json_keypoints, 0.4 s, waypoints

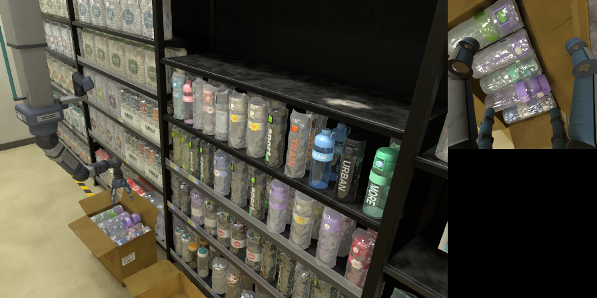R 423 103 471, 4 -2 -100, 33 -95 3, 150, tips 0 -86 147, 86 0 147, 0 86 147, -86 0 147. Base. Camera -549 -1759 1768, 66 62 -42, 70 -72 2
{"arm": {"points": [418.4, 104.7, 591.4, 395.3, 182.9, 469.0, 450.7, 22.2, 474.0], "thumb": [0.0, -85.8, 146.7], "index": [85.6, 0.0, 146.7], "middle": [0.0, 85.6, 146.7], "ring": [-85.6, 0.0, 146.7]}, "base": [0.0, 0.0, 0.000]}

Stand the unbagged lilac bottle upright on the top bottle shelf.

{"arm": {"points": [405.3, 82.1, 588.8, 401.6, 165.5, 469.2, 424.7, 1.3, 468.9], "thumb": [0.0, -79.9, 146.8], "index": [79.6, 0.0, 146.9], "middle": [0.0, 79.6, 146.9], "ring": [-79.6, 0.0, 146.9]}, "base": [0.3, -0.1, 0.000]}
